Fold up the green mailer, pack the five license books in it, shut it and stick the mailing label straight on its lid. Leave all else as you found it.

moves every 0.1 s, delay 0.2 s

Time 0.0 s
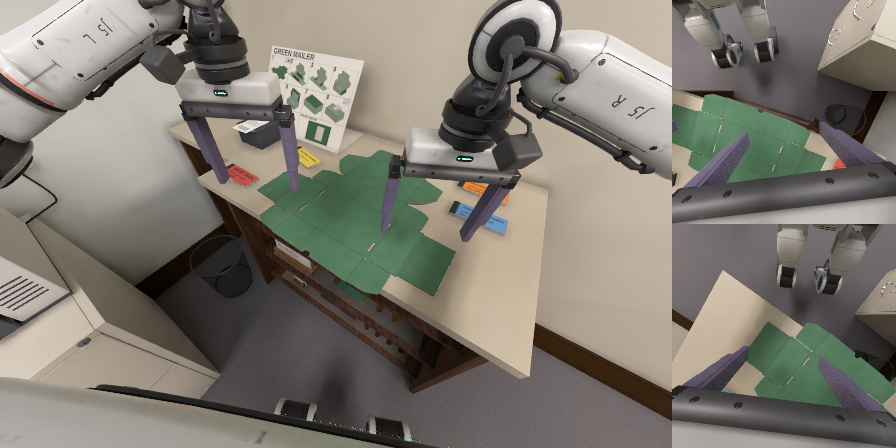C548 R541579314500600500401500514128e604535280 L465568334500600500401500514128e405530300

hold
B505500500
B518500500
B530500500
B532500500
B522500500
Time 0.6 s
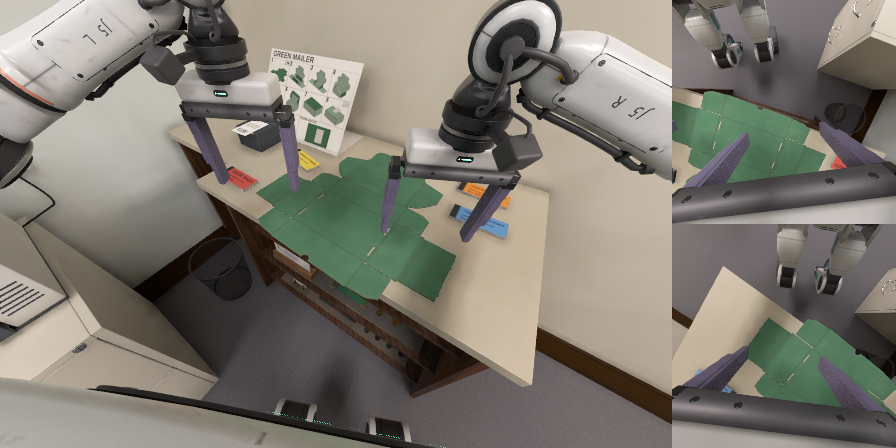C548 R541579314500600500401500514128e604535281 L465568334500600500401500514128e405530300

hold
hold
hold
hold
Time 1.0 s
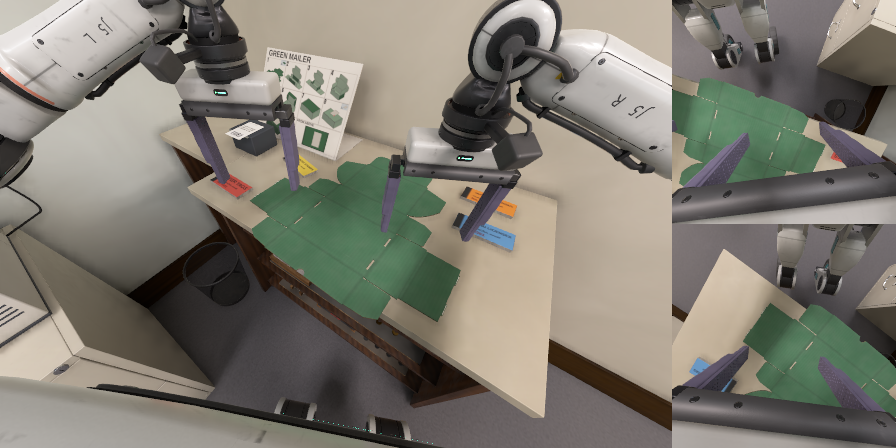C548 R541579314500600500401500514128e604535281 L465568334500600500401500514128e405530300

hold
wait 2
L501500500
L503501499499499498500
L506502497498497495500
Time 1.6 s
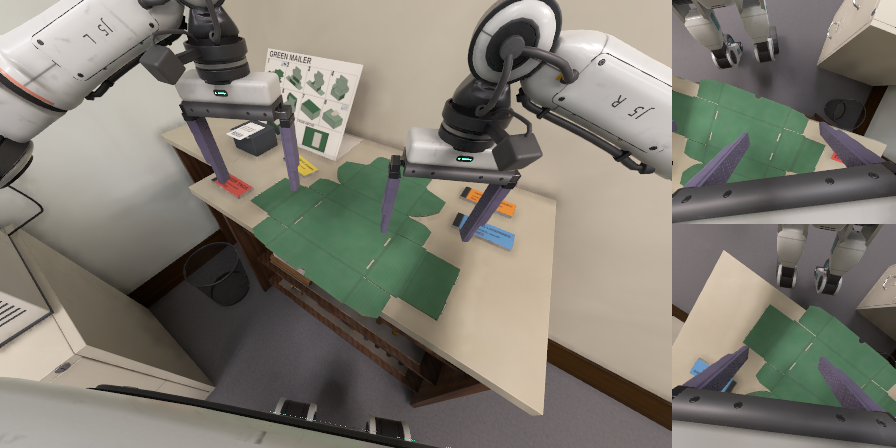C548 R541579314500600500401500514128e604535280 L465568334500600500401500514128e405530300

L509502495498496493500e493500496
L512501493497494491500e493498496
L516500491495492489500e491501495
L519500490493491486500e490501494
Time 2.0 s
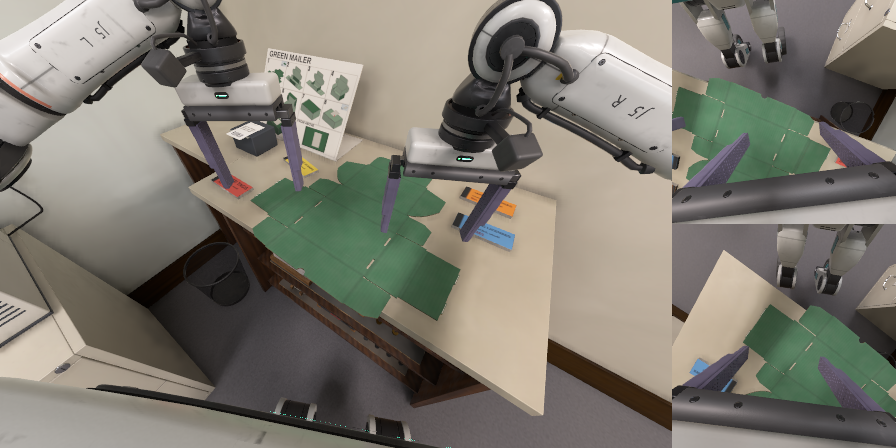C548 R541579314500600500401500514128e604535280 L469568332508600498401508509128e403530299

L522497489492488484500e487503492
L525492488490486482500e486503491
L527488487487484480500e485504490
L528483488485482479500e483504488
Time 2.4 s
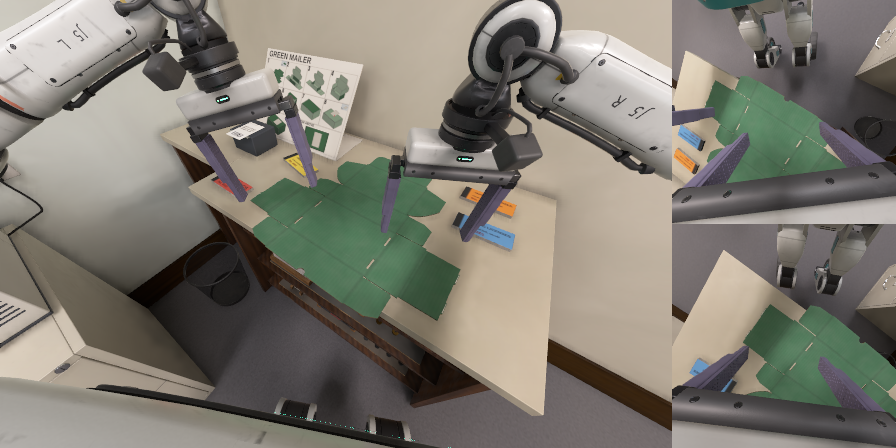C548 R541579314500600500401500514128e604535280 L478567327531595490405530491128e397531296

L529476490482480478500e483503487
L528468493479477476500e482503485
L525461498476475474500e481503483
L520454505472474473500e480503481
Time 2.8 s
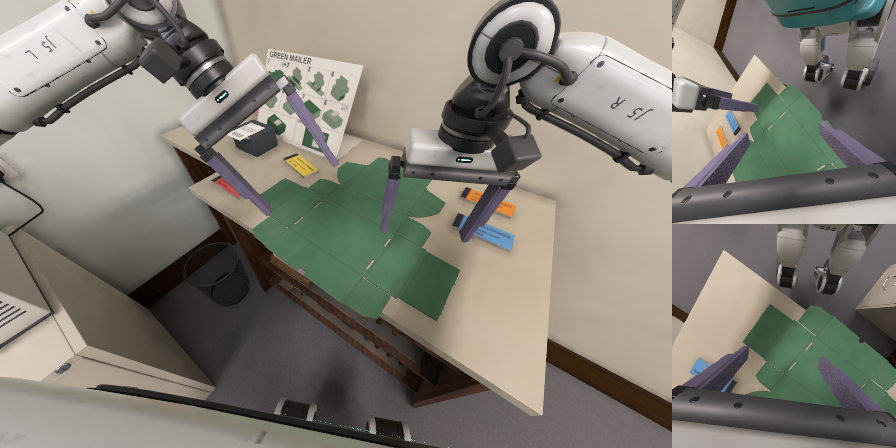C548 R541579314500600500401500514128e604535280 L490559323563576483427551455128e390533290

L513448514469472473500e481505481
L504445523466471472500e481506479
L496445531464472470500e482504478
L489449538463474469500e485506481
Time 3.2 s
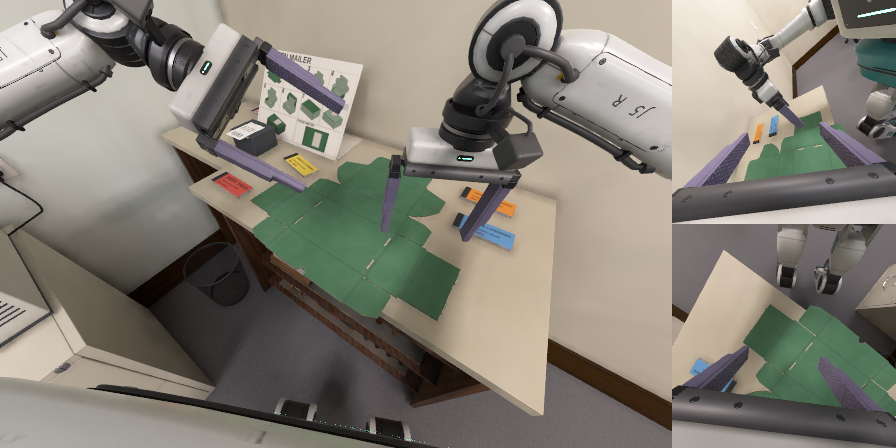C548 R541579314500600500401500514128e604535280 L498538326592537492475541412128e382534281

L487457542464476470500e489507485
L491471543466479472500e495508493
L500488541470482475500e501511502
L510508537472484480500e507513510
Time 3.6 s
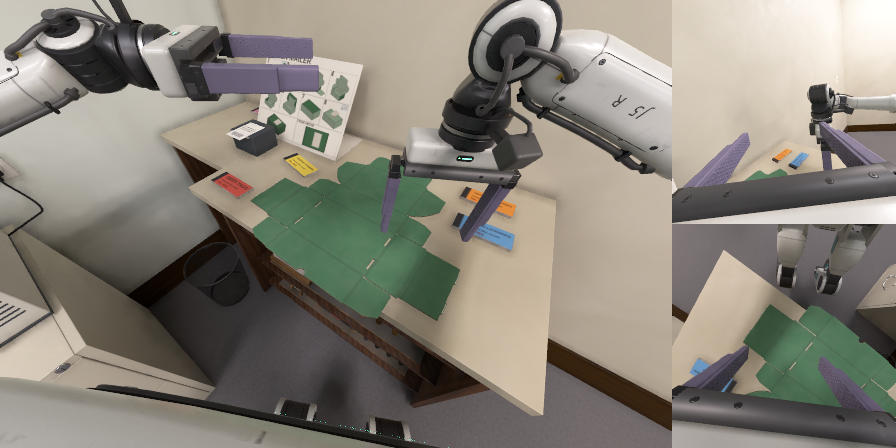C548 R541579314500600500401500514128e604535280 L493517343598496521520488403128e377536275

L519529532472485486500e511515515
L524549525470486492500
L525567516468488499500e516520517
L520575508467489504500e515520514
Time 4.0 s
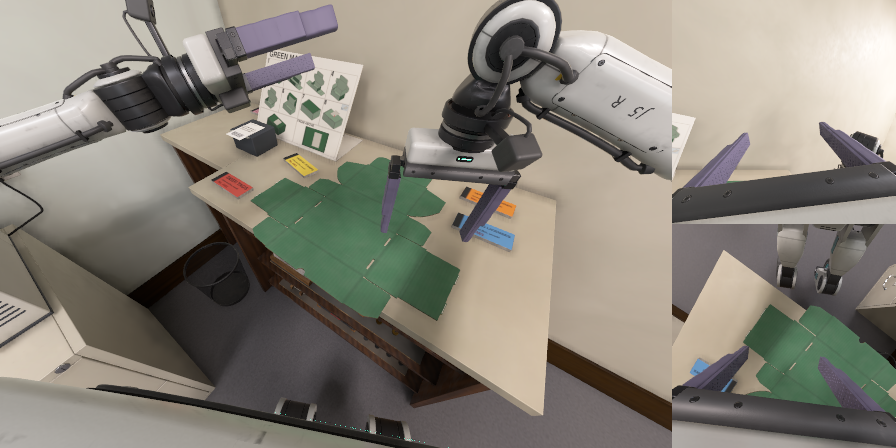C548 R541579314500600500401500514128e604535280 L498524359586486549532441426128e382543281

L512579504466490507500e514516512
L500576502466489509500e510509509
L486567503466487510500e509503508
L474557503467486510500e506498506
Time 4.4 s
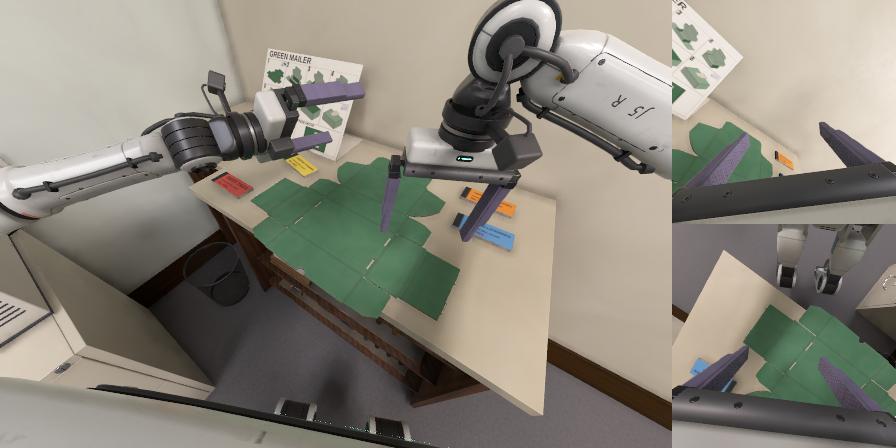C548 R541579314500600500401500514128e604535280 L505557363577520561545416471128e388550287

L467546502468486510500e504495505
L465537496470487509500
L467530488471488508500
L469525481472489508500
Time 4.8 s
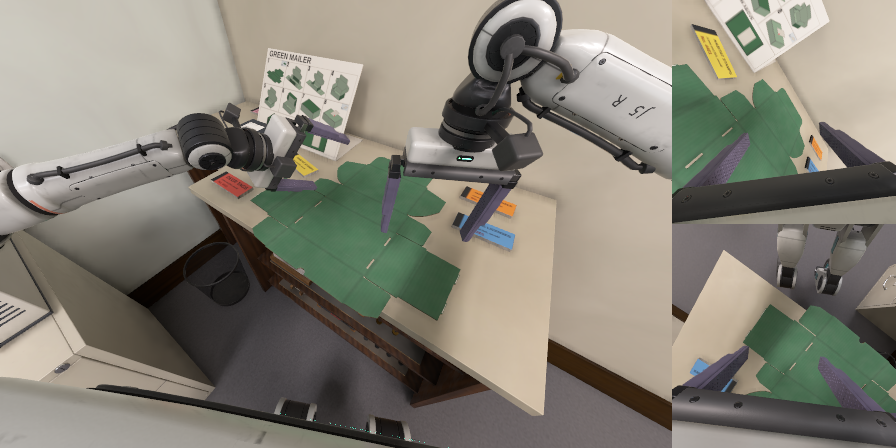C548 R541579314500600500401500514128e604535280 L493580363558559555558422523128e389548289

L474517476474492507500
L478512472476494506500
L481507471478496506500
L483503472480497505500
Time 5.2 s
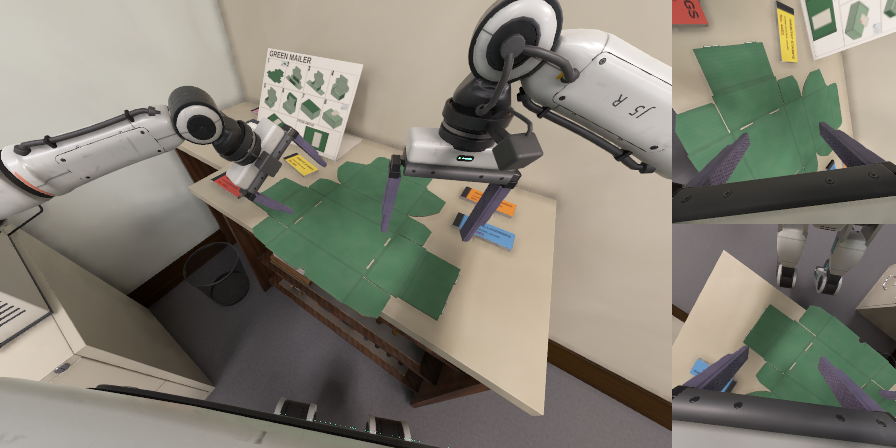C548 R541579314500600500401500514128e604535280 L481590354544583533558445560128e390545289

L486500474483498504500
L488498476485499503500
L491496479487500503500
L493496483490500502500
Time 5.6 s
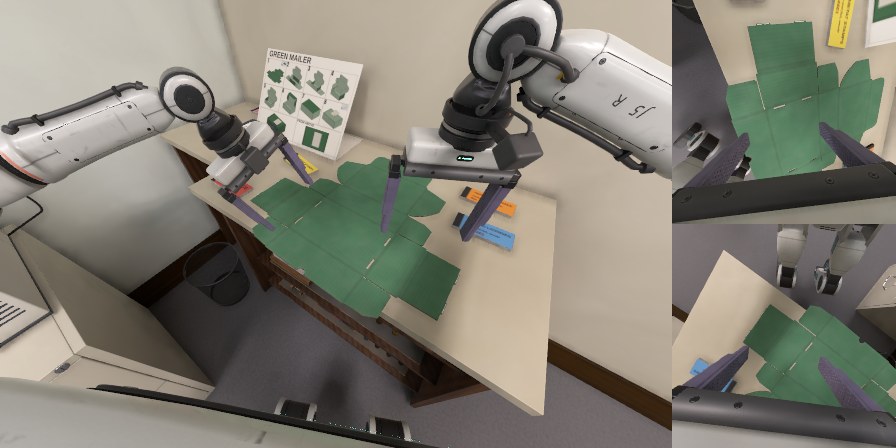C548 R541579314500600500401500514128e604535280 L474591342538592509558468575128e390543290

L495496487492500502500
L495497492495501501500
L498498496497501500500
L499500498
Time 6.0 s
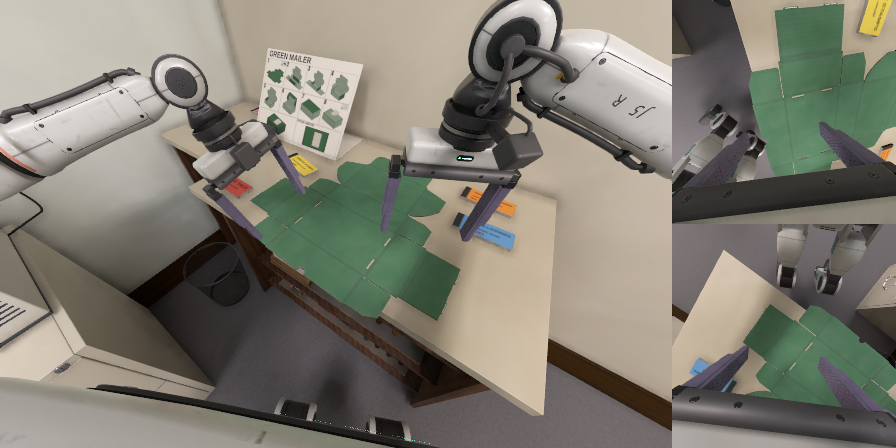C548 R541579314500600500401500514128e604535280 L471589335535594496559481578128e391542290

hold
hold
R499501501500502501500 L500500500500500500497
R495505509498513504500e501492499 L500503500
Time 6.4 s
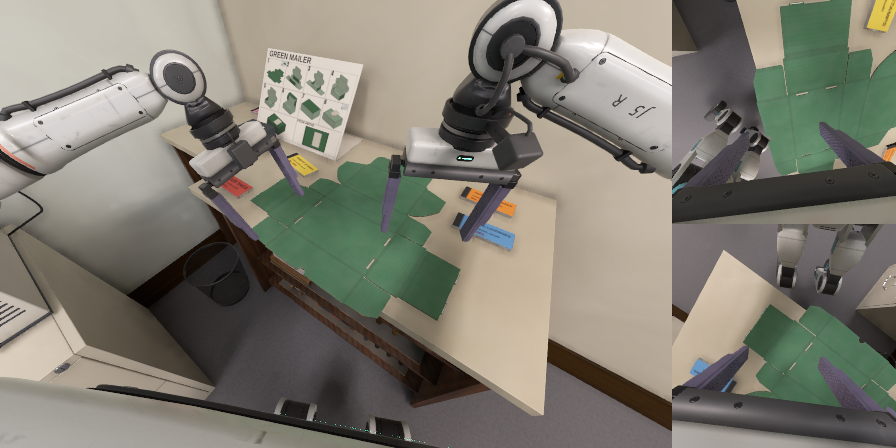C548 R541579314500600500401500514128e604535280 L471589334535593494560483578128e391542290

R491510518497524507500e500485499 L500506500500500500494
R489512522497529508500e499492500 L500507500
R488513522497531509500 L500507500500500501492
R488512522497531509500 L500506500
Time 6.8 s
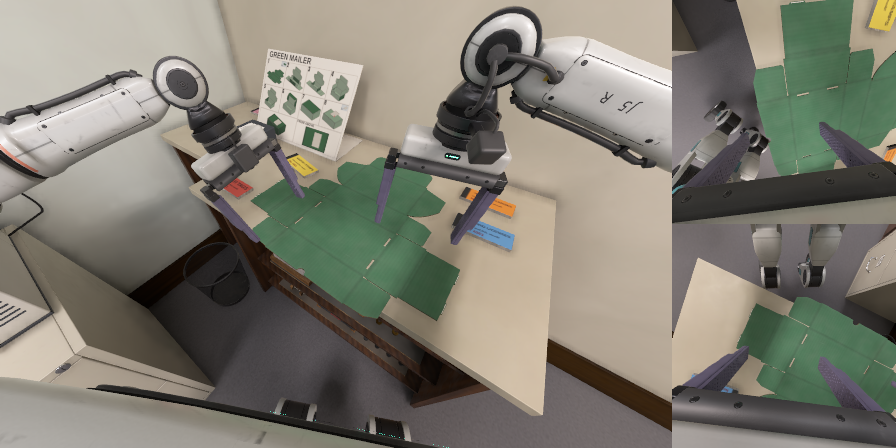C548 R537583320491600497410493543128e604532280 L471591334535593494560483578122e391543290

R489512523497530509500 L501507500500500500497
R489512524497530509500 L500507500
R489512524497530509500 L500507500500500500497
R489511524497530509500 L500507500
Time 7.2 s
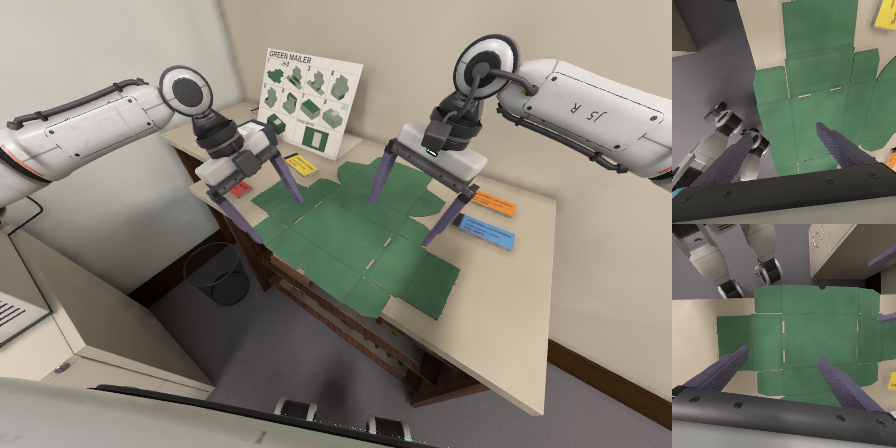C548 R532588330477597499441487580128e602536281 L471594334535594494560483578117e391544290

R489512524498530509500 L500507500500500500497
R489512524498529509500 L500507500
R489511524497530509500 L500506500
R489511524497530509500 L500506500
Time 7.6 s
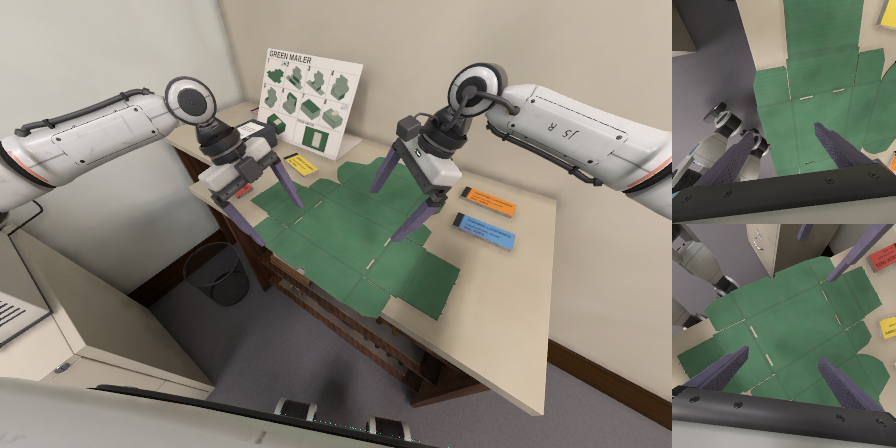C548 R527593341466594508485486598128e602541282 L471597334535594494560483578111e390545290

R490512525497530508500 L500507500500500500495
R491512525497530509500 L500507500
R491514525497529509500 L500507500500500500497
R493524522498526508500 L500507500
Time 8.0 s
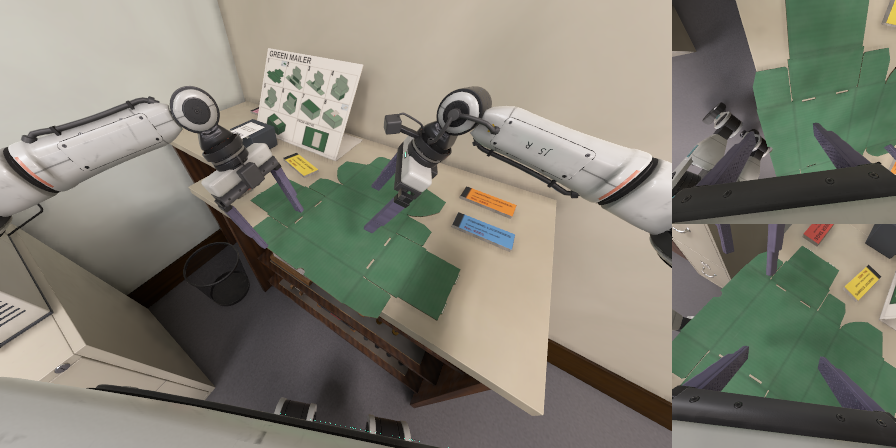C548 R523598352460589520532493594128e599546282 L471600334535594494560483578106e390546290

R494533518498522506500 L500507500500500500497
R497530510499513503500 L500506500
R499521503 L500506500
R500511500
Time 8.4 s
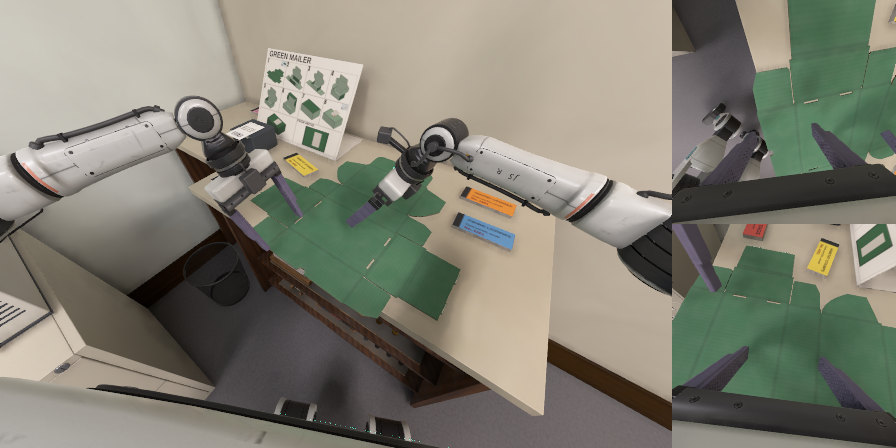C548 R520610359460587530560500580128e596552283 L471603334535594494560483578100e390547289

hold
L500501501
hold
hold
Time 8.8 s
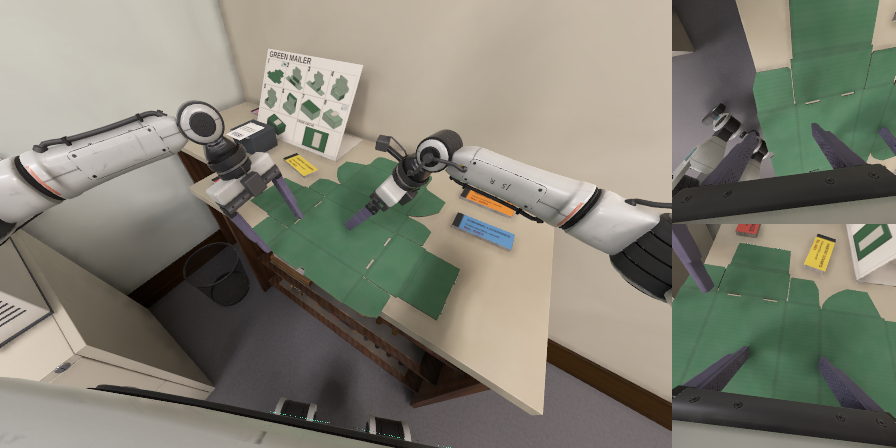C548 R520612360460586531561500579128e597553283 L471604334535594494560483578100e390548290

hold
L500515501
L501529501
L504526505
L506514509
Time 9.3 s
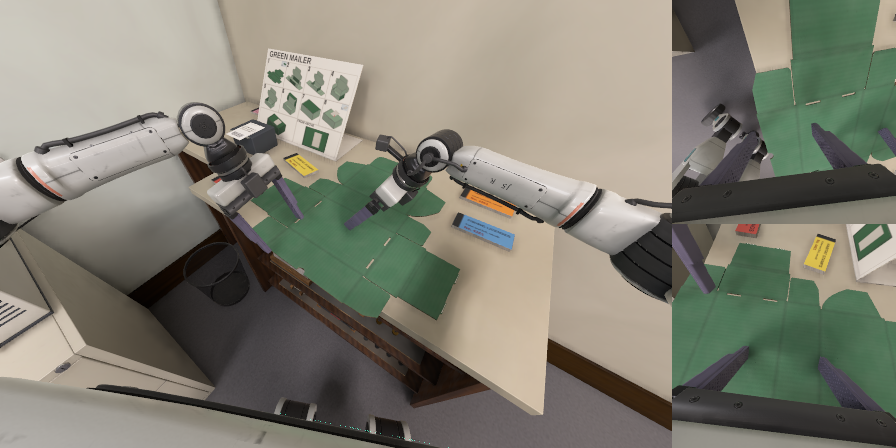C548 R520612360460586531561500579128e597553283 L471608334535594494560483578100e391550290

L505499507
L503487504
L505479506
L507476508e506488507
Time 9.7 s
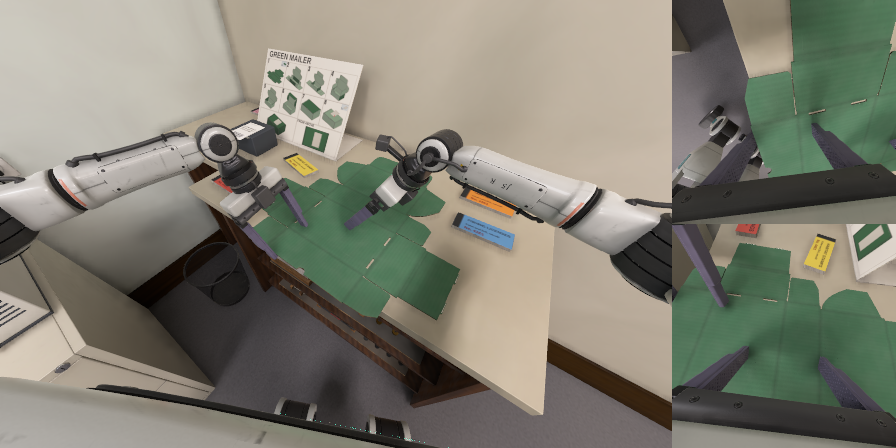C548 R520612360460586531561500579128e597553283 L472612336534594493560484578100e393551291

R500507498 L511474512
L515474517501499499500
L518477520501498499500
L518481523500495499500
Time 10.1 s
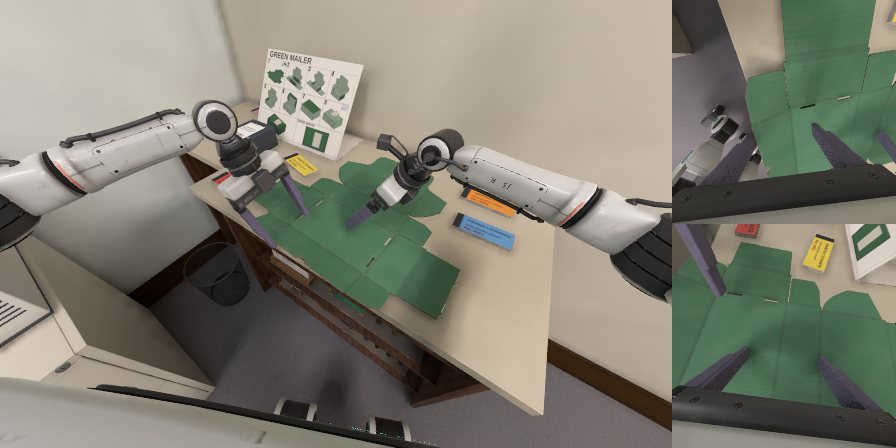C548 R520612360460586531561500579127e597553283 L475603340533594493560484578101e397547295

L514489527499484500500
L508496528498473502500
L503501527498468503500
L502505524497468504500
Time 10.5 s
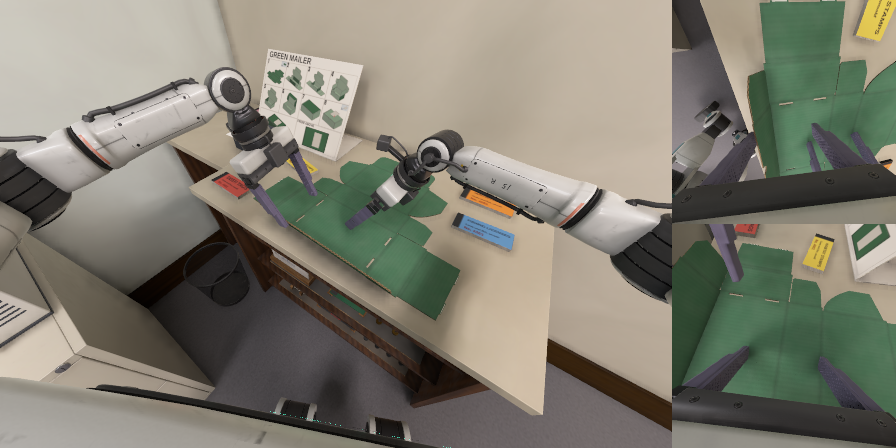C548 R520612360460586531561500579127e597553283 L480596350533594496547487587100e405544301

L502511523497468505500e515495508
L501515522497467506500
L495511514496467507500
L486504502495467507500
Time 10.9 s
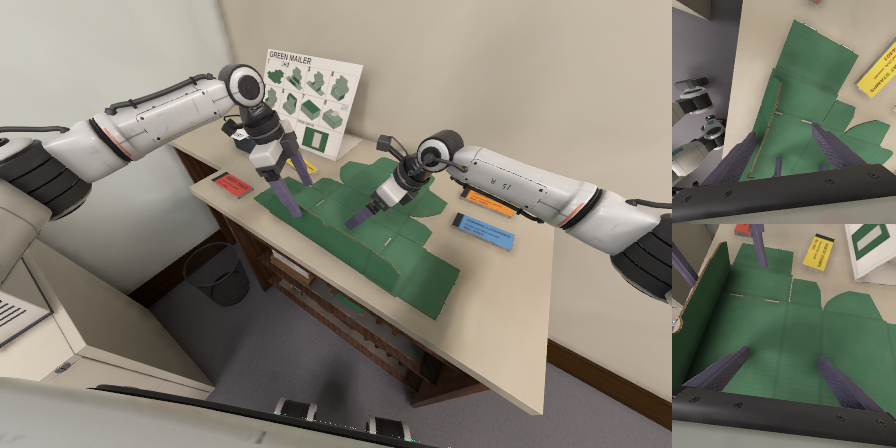C548 R520612360460586531561500579127e597553283 L481599359525597505503494600100e412543304

L472498489495467507500
L459496479495466508500
L460502477494466508500e478494490
L470510479493467508500e488497494
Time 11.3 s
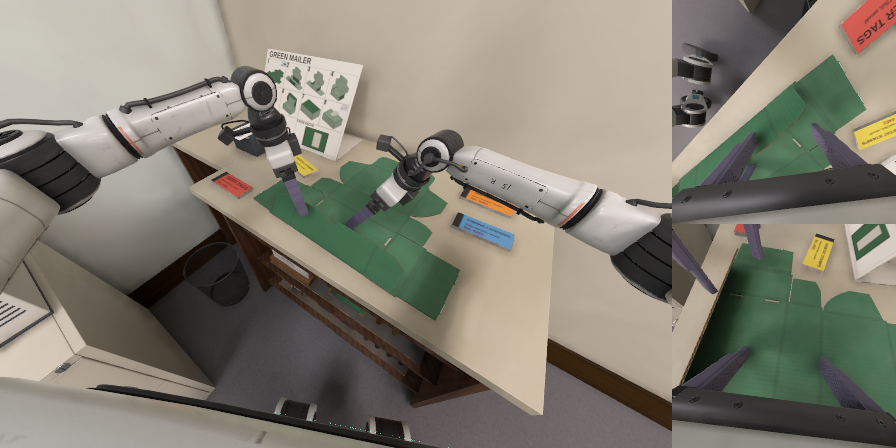C548 R520612360460586531561500579127e597553283 L472600357512599506454500589100e407541302

L487513479493471507500e498501499
L501512479494477505500
L505506486496488503500
hold
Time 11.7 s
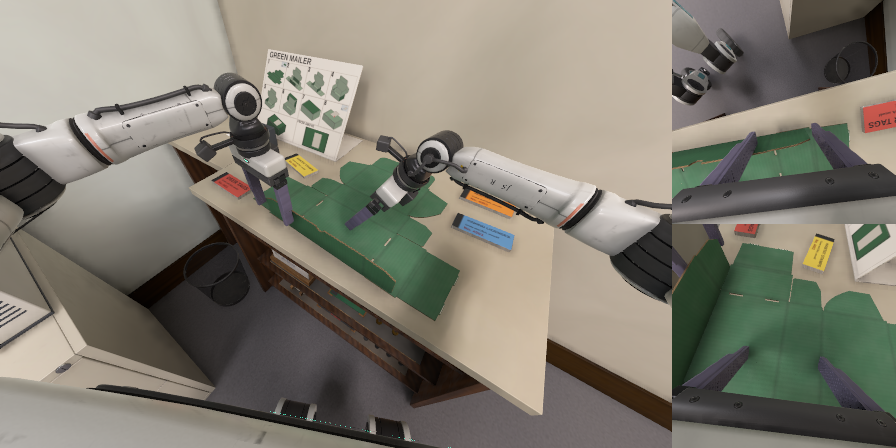C548 R520612360460586531561500579128e597553283 L462604348500600500419500559099e405541301

hold
L500501500500500500500
hold
hold
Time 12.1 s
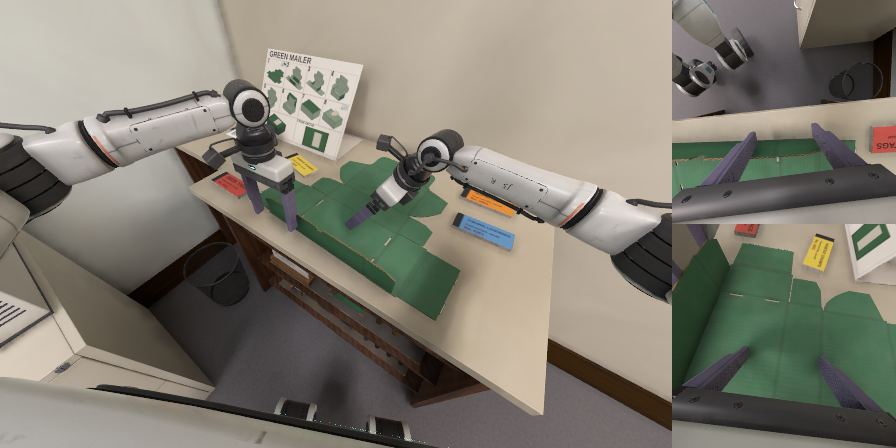C548 R520612360460586531561500579128e597553283 L463605345499600497415500553100e405541301

hold
hold
L509502499502510498500
L518504499505520496497
L519505503506527494500
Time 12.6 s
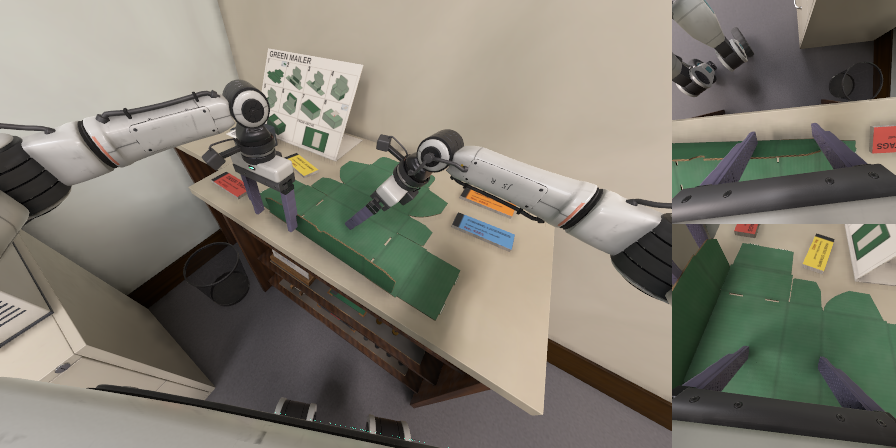C548 R520612360460586531561500579128e597553283 L465605345500600499419501558100e405541301

L516505506506532493490
L515504506506534492500
L515501505505534491484e495503497
L515500501503534491500e497503498
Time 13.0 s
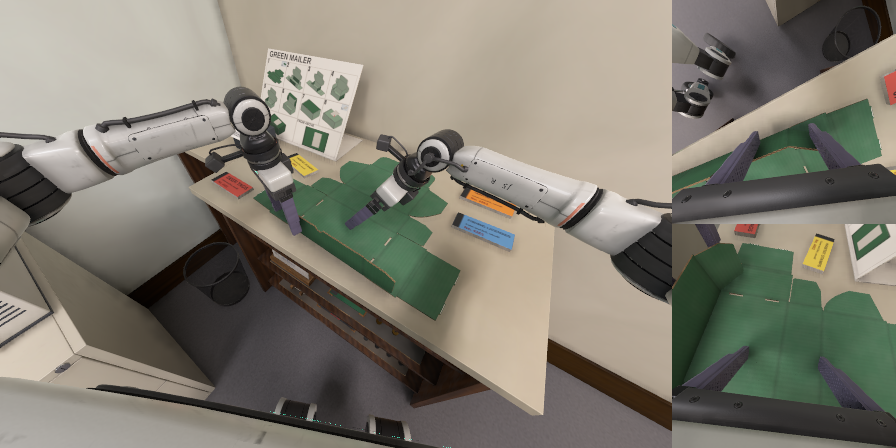C548 R520612360460586531561500579128e597553283 L472606347512599505453501588089e403544300

L515500498502534492477e501505500
L513500494501535493500e503505501
L511500494501535494490e506504503
L507501493499535495487e510504505
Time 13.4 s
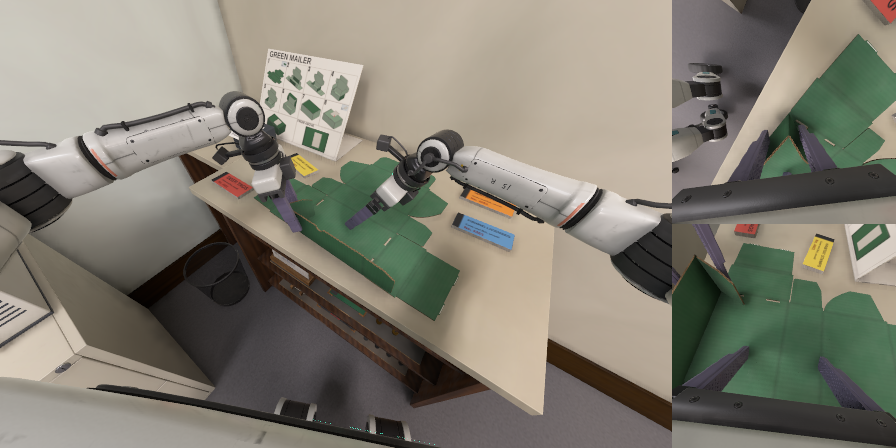C548 R520612360460586531561500579128e597553283 L478606346525597498504501600051e403546299

L503502495499534497490e514503507
L500503494500529498490e510501505
L500502491500522499490
L505501490499512500490
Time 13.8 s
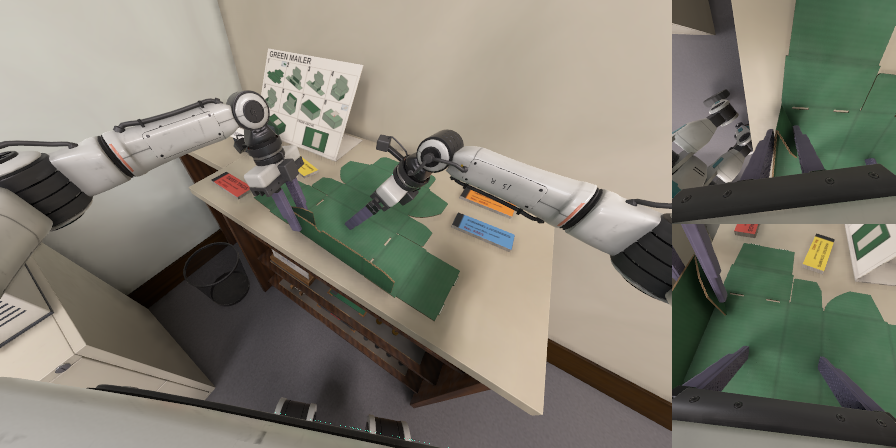C548 R520612360460586531561500579128e597553283 L480606343526595485552500586029e408547302

L512501489
L515501488500500500497
L516501487
L520501480
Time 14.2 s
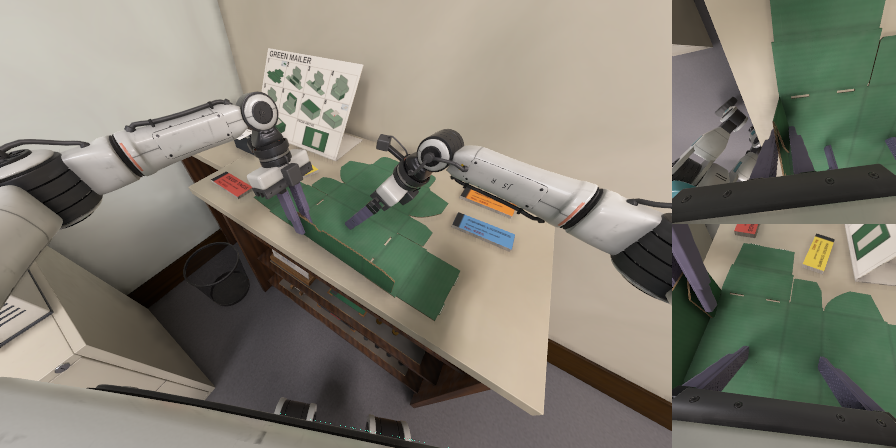C548 R520611360460586531561500579128e597553283 L484606338524595482560500580016e410547303

L523501475
L515501483
L505500495499500500484
hold
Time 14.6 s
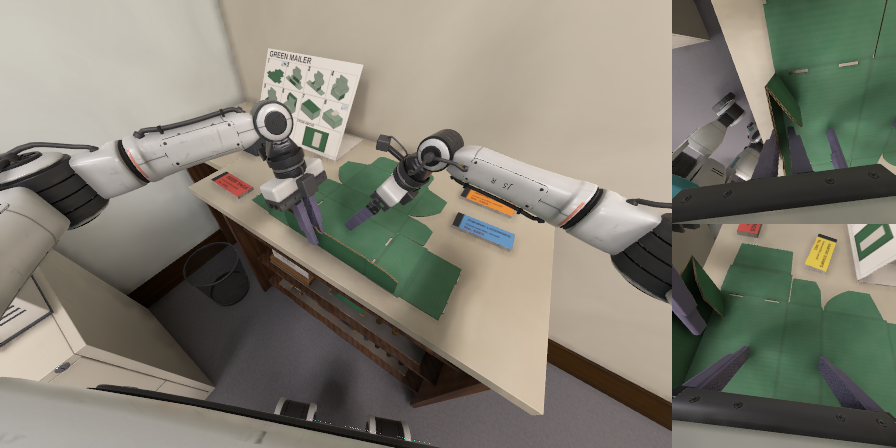C548 R520612360460586530560500580128e597553283 L492607330524595482560500580016e411548303

hold
hold
hold
hold
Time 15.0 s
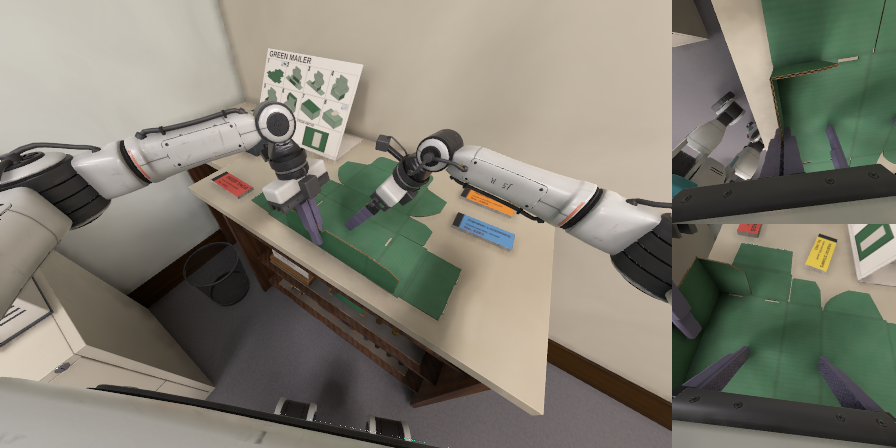C548 R520612359460586530560500580128e597553283 L492607330524595482560499580002e412548303

hold
hold
R501484500
R504464498499501501496 L499500498
R513456493498503508500 L497497491499498500500
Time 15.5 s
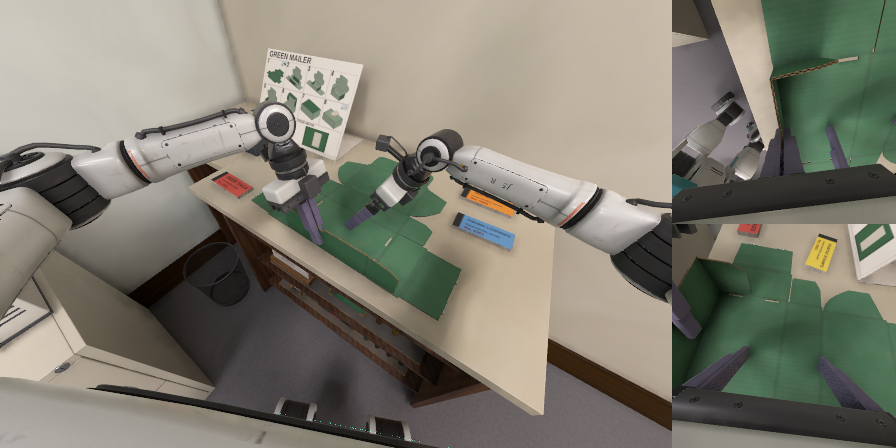C548 R520611359460587530560500580128e597552283 L492607330524595482560499580002e412548303

R525464485496504514490 L495492484499496499500
R535476480495505519500 L498487484499495499500
R539486478494507522494 L503483486499494499500
R542491477494507523500e541515453 L506480489499493499500
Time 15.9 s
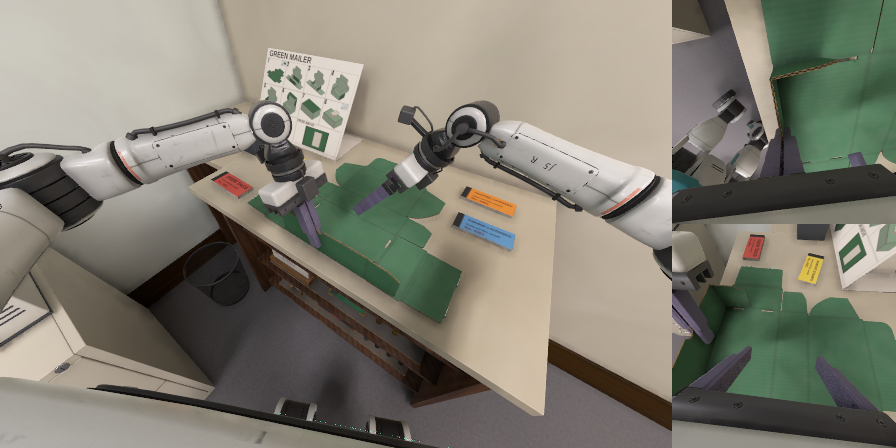C548 R528594355449581529563512576118e610550274 L491604325526595483557499582002e407547301

R542491476494507523494 L506480491498494499500
R542490476494507524500 L507480491498494499500
R542492478493506524494 L508480492499493499500
R542498479493506522500 L510481492499492499500e503490502
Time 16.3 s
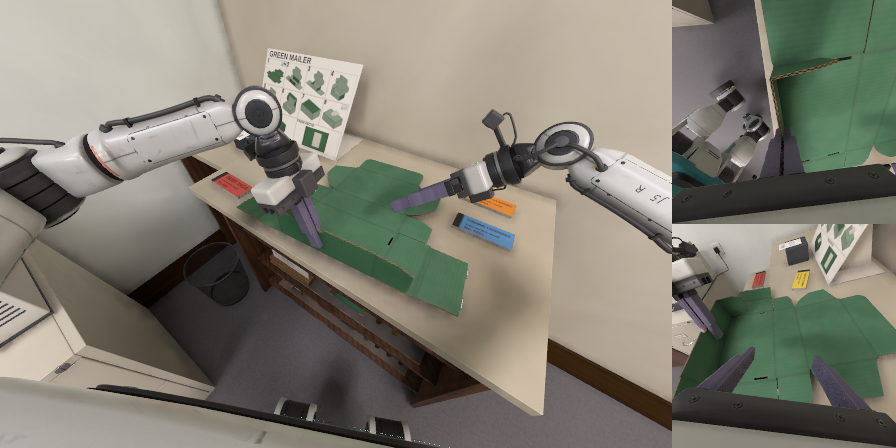C548 R546590345427562530562541566106e626557254 L493596320528595484549500587002e406544301

R538507480494506520500 L511485491499491499500e503489502
R524525487497504513500 L508491494
R510539495499501506500
R501529499499500502500
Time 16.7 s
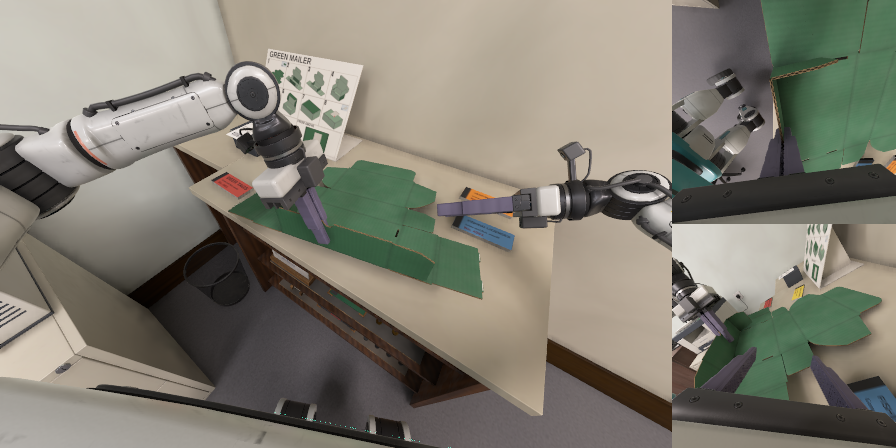C548 R563591336414540533551565556100e631562239 L498588317531594488538500593002e407540302

L500501501499500500500
R500501500 L500500500
hold
R497500501500499500500
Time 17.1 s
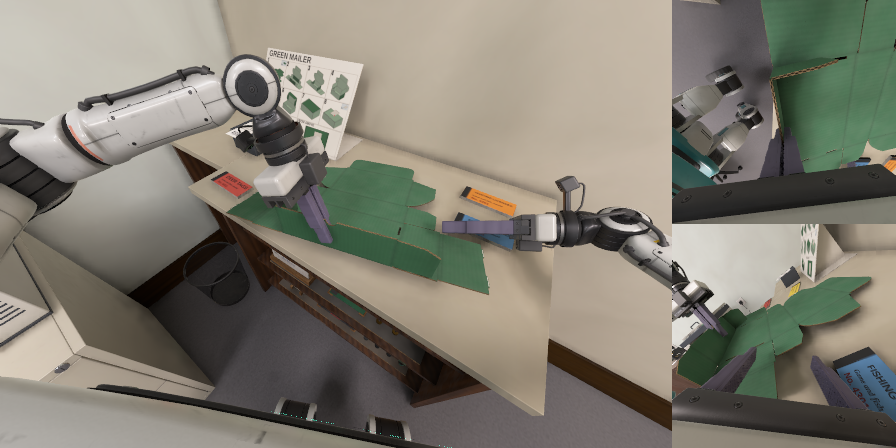C548 R565600335413537533549567555100e630565239 L498588317531594487538500593002e407540302

R484500506500495500500
R470500511500491500500
R464500514500489499500
R464500514500490500500
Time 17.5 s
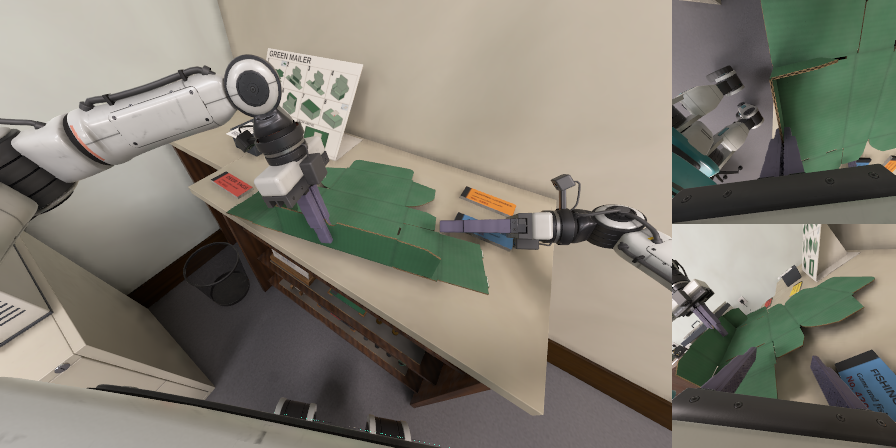C548 R560600337411537528546567558100e626568246 L498588317531594487538500593002e407540302

R464500514502494504500
R464500515505498508500
R463500515506500511500
R466501514508501510486 L500502500
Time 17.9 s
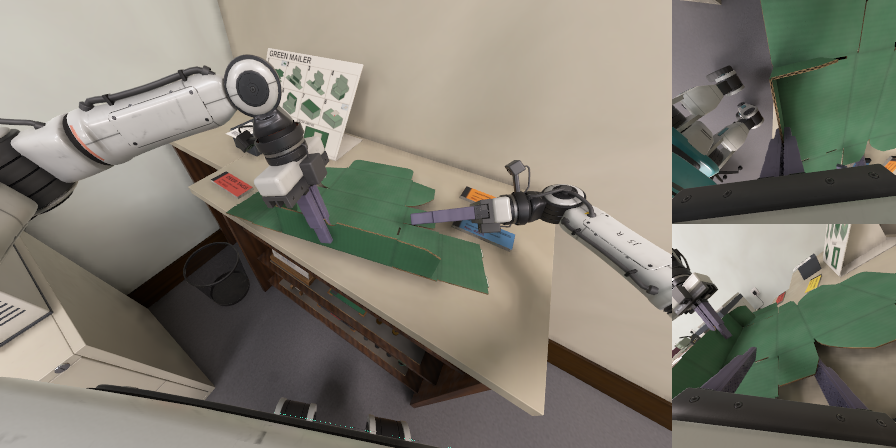C548 R544600343407533517536567565100e616572258 L498588317531594487537500593002e407540302

R480506511516500501500 L500512500
R496510508525500491473 L499523500500500501500
R502512506528500487500e505501492 L498528499501500502500
R504513507528500486460 L497529499
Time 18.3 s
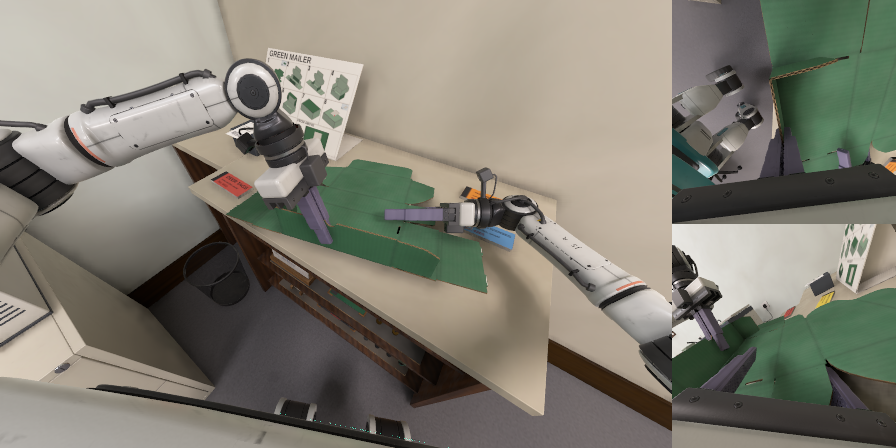C548 R532602348405523522531556577100e610578260 L498591317531594487537500593002e407543301

R502514506529499485500 L498528501501498502500
R504513506527500485470 L498525500
R504508501517501490500 L497515499
R501502497507501496490
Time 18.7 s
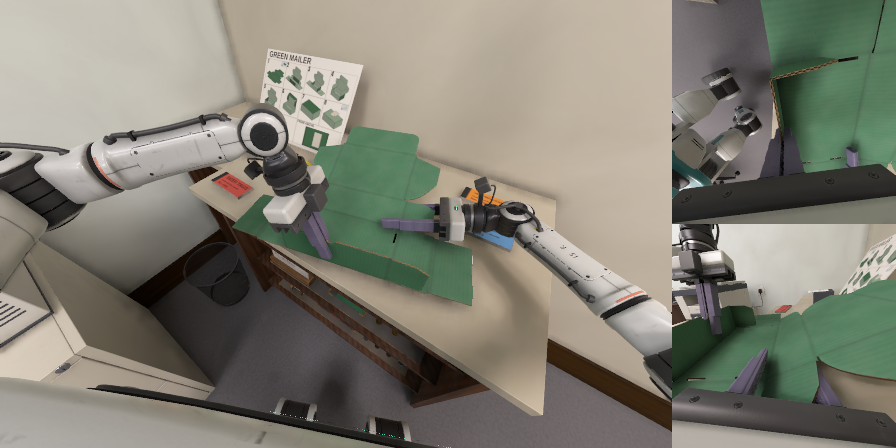C548 R533608351410529532537512592050e612581256 L497605317530595489536500593002e406548300

R502501495502502498490 L498501497
R500500493500501498490
R498501492500501498490
R496503492500501497490
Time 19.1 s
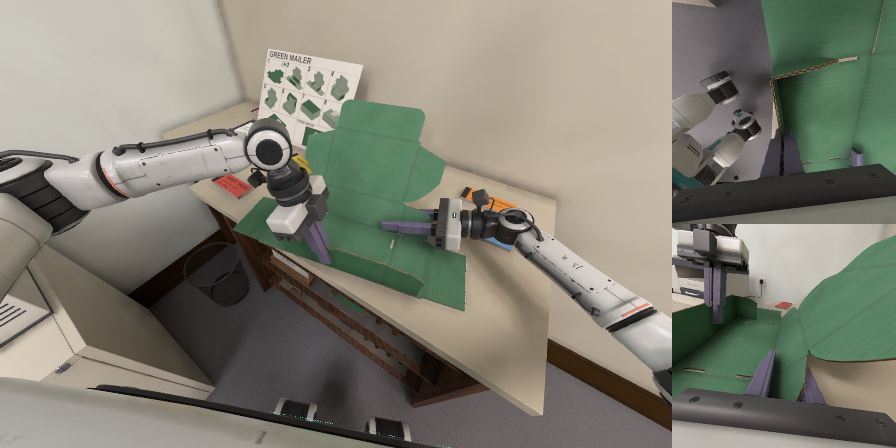C548 R533609349411530535537501593031e614581253 L497607317529595489537499593002e406548300

R497505492498500497494 L500500500499498500500
R497506491497500498490
R497506493498500499491
R499506497499500499494
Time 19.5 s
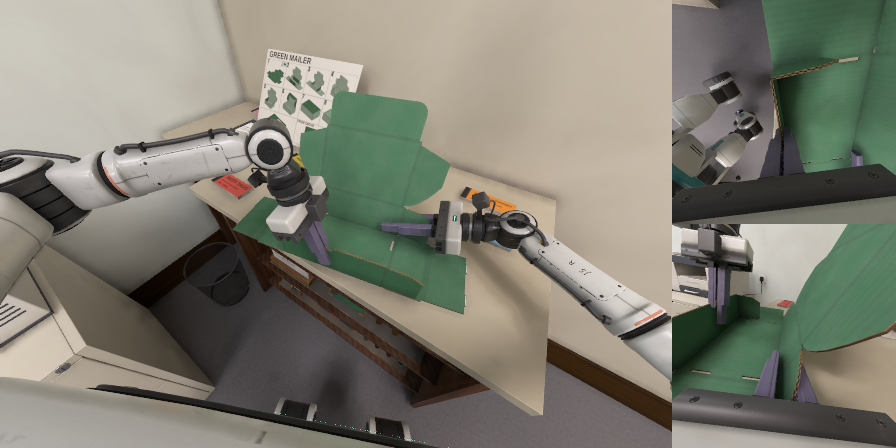C548 R531609346412533534537502593013e616580252 L497607317528595489537500593002e407548301

R500506499499500499495
hold
hold
hold
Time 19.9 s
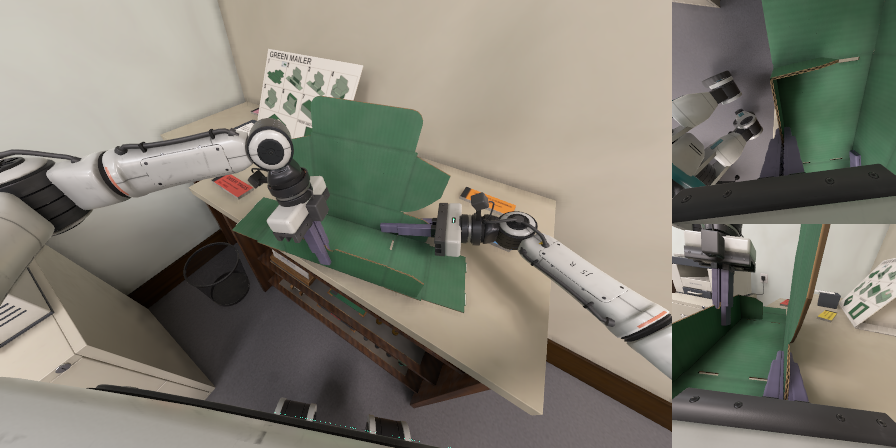C548 R531609345412533534537503593003e616580252 L497607317528595489536500593002e407548301

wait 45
L500500501500499500527
hold
hold
hold
hold
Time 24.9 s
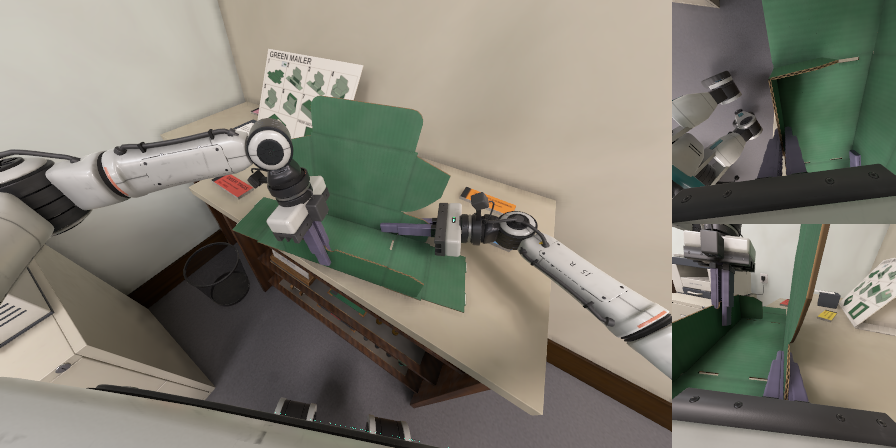C548 R531609345412533534537503593003e616580252 L497607317528595489536500593028e407548301

hold
L497488502500501500509
L492465504
R501505500 L482454511499501499500
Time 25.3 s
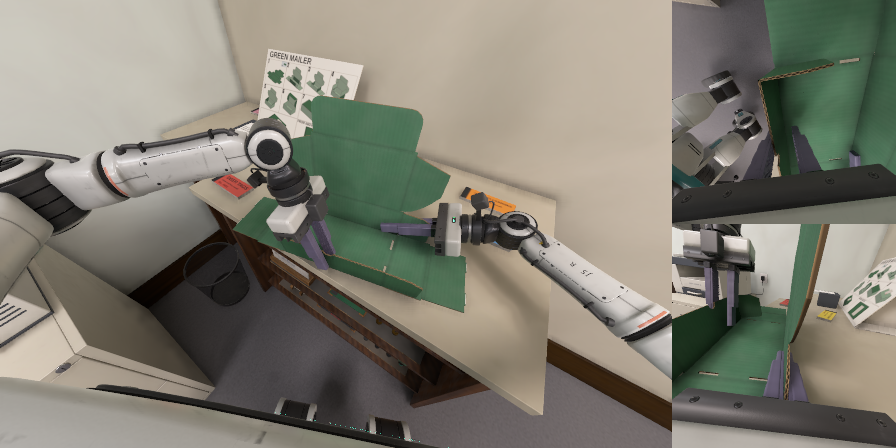C548 R531609345412533534537503593003e616580251 L496605317528595489536500593039e406548301

L471460521
L463473529498501497497
L459485532497501493500e478497486
L458496534496499490491e477502484
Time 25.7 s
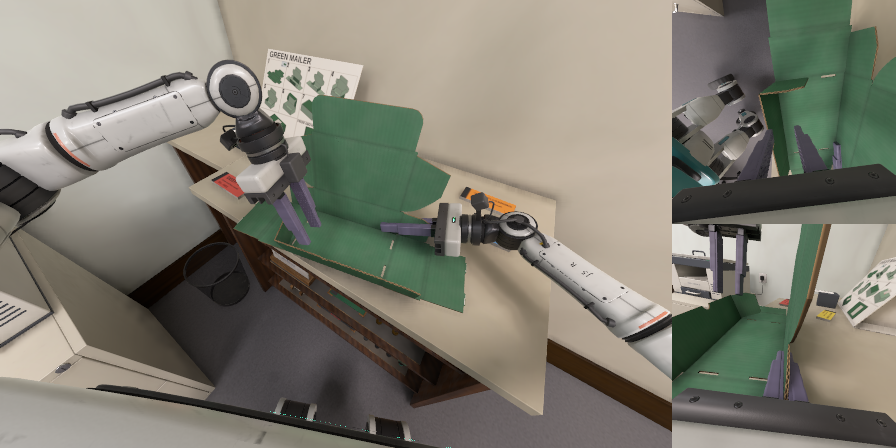C548 R531609345412533535538503593003e616580251 L484588325531594488537500593039e400541298

L460502536495497487500
L467509538496492485490
L478518540498484484500
L487524541499478483491
